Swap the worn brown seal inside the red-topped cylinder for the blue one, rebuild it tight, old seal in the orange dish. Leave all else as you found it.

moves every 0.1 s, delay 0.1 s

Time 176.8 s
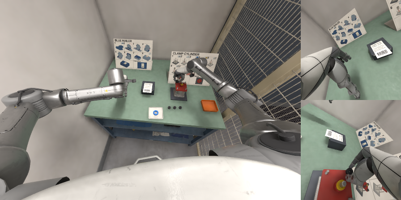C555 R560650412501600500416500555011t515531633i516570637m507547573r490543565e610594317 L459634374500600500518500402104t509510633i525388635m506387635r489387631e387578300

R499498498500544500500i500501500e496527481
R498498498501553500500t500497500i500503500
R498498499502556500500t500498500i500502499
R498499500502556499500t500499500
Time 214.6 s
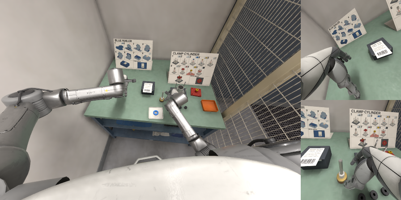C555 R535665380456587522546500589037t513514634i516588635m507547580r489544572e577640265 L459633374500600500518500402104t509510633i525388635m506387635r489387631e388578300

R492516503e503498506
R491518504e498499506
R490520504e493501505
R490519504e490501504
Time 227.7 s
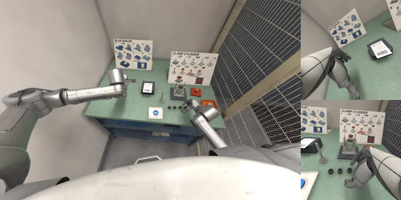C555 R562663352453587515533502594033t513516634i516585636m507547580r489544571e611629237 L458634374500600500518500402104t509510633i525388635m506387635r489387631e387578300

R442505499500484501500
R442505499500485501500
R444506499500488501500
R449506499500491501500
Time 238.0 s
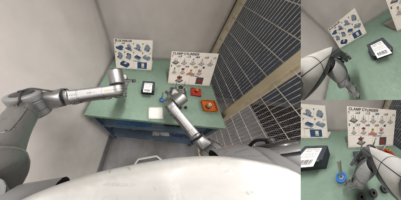C555 R537665380456587523550502587032t513517634i516583635m507547579r489543571e584638267 L459633374500600500518500402104t509510633i525388635m506387635r489387631e388578300

R544494489500504500500e525495486
R549496488500506500500e524495482
R551497487500507500500e522495481
R551499487500508500500e520495481
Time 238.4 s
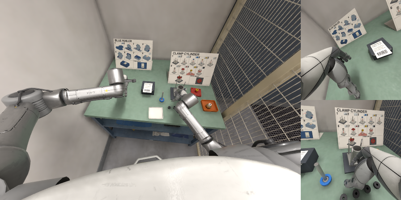C555 R554663376457587526555502583034t513516634i516585635m507547580r489543571e594636260 L459633374500600500518500402104t509510633i525388635m506387635r489387631e387578300

R551499488500509500500e517495482
R551500488500510500500e515494483
R552501488500510499500e514494484
R552501488500510499500e513495485
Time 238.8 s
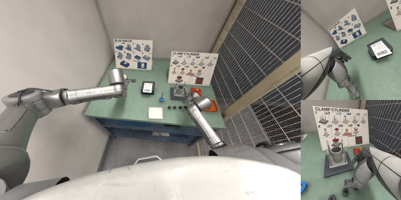C555 R577663372460586531565503576034t513516634i516585635m507547580r489543571e602634252 L459633374500600500518500402104t509510633i525388635m506387635r489387631e387578300

R551501488500510499500e512494486
R551501488500510500500e511494487
R551501488500510500500e511493488
R551502488500509499500e513493490
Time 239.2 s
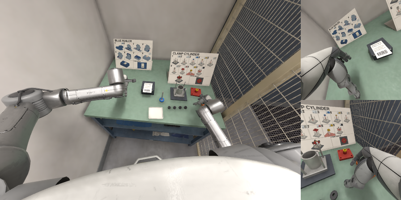C555 R599664368465587536576503565034t513516634i516585635m507547580r489543571e608631245 L458633374500600500518500402104t509510633i525388635m506387635r489387631e387578300

R551502489500508499500e513492491
R549502489500507499500e513491492
R544501490501505500500e513491494
R535501491500504500500e511493496
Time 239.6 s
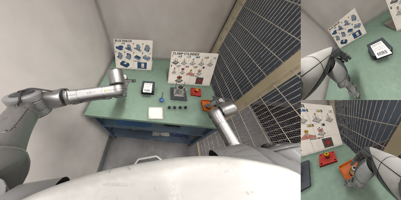C555 R621665364470587540583503556034t513516634i516585635m507547580r489543571e614627240 L458633374500600500518500402104t509510633i525388635m506387635r489387631e387578300

R524500494e508495498
R514499497500501499500e505497500
R505499498e502499501
hold
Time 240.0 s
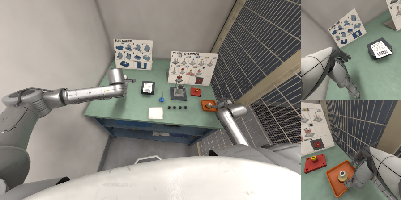C555 R633666362471587541585503553034t513516634i516585635m507547580r489543571e618624239 L458633374500600500518500402104t509510633i525388635m506387635r489387631e387578300

hold
hold
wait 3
R498498499
hold
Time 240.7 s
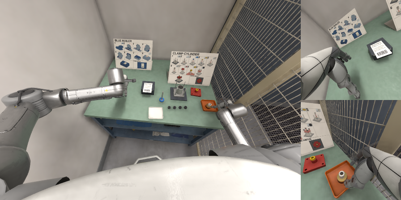C555 R633666362472587541585503553034t513516634i516585635m507547580r489543571e618624239 L458633374500600500518500402104t509510633i525388635m506387635r489387631e387578300

hold
hold
R498504501
R496509504
R494514507
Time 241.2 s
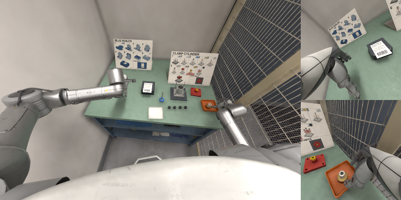C555 R632667363472587541585503553034t513516634i516585635m507547580r489543571e617625240 L458633374500600500518500402104t509510633i525388635m506387635r489387631e387578300

R493517508
R493518508
R493517507
R494514506
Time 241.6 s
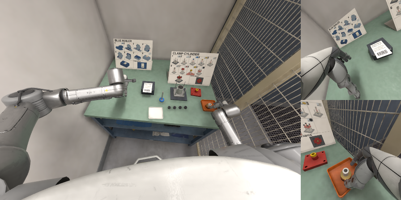C555 R630674366471587541585503553034t513516634i516585635m507547580r489543571e614628243 L458633374500600500518500402104t509510633i525388635m506387635r489387631e387578300

R495510504
R497504502
hold
hold
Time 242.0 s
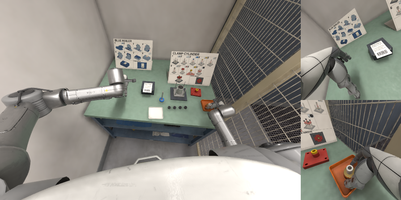C555 R628678368471587541585503553034t513516634i516585635m507547580r489543571e610630245 L458633374500600500518500402104t509510633i525388635m506387635r489387631e387578300

Rt500501500i500498500
Rt501505500i500495500
Rt501508500i500492500
Rt502510500i500490500
Rt502509500i500495500
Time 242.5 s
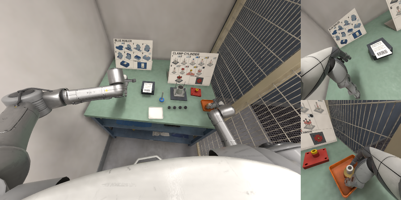C555 R628678368472587541585503553025t514522634i516579635m507547580r489543571e610630245 L458633374500600500518500402104t509510633i525388635m506387635r489387631e387578300

Rt499500500
Rt500504499i501493499m500500498r500500498
Rt500508498i501488497m500500496r500500497
Rt500509498i501490498r500500497
Rt501512498i501488498m500500497r500500497
Rt501513498m500500497r500500497
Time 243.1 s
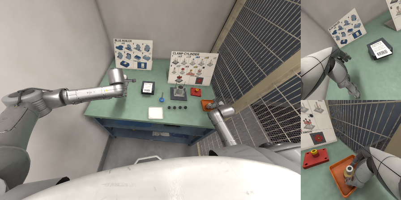C555 R628678368472587541585503553022t514523634i516576635m507547577r489543569e610630245 L458633374500600500518500402104t509510633i525388635m506387635r489387631e387578300

Rt501513498m500500497r500500497
Rt501512497m500500497r500501497
R500498499t501512498m500500497r500501497
R500492499t501512498i502488497m500500497r500501497
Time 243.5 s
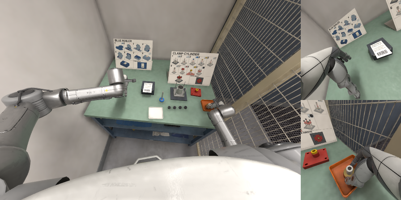C555 R628678368472587541585503553021t514524634i516576636m507547573r489544565e610630245 L458633374500600500518500402104t509510633i525388635m506387635r489387631e387578300

R499485499t501512498m500500497r500501497
R498476499500499500500t500509499i501489498m500501497e511493500
R496468500500498500500t500508498r500501499e515490500
R490459501500497500500t501509498i501492498r500501499e517488501
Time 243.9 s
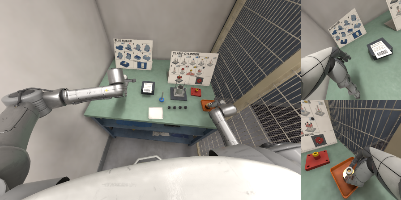C555 R628673368471587541584503553015t515528634i517571635m507548569r489545561e613629245 L458633374500600500518500402104t509510633i525388635m506387635r489387631e387578300

R484453502500495500500t500510498i501492498
R475453503500493500500t501512498i501490498
R466458504500492500500t501512498
R458465506500492500500t501511497
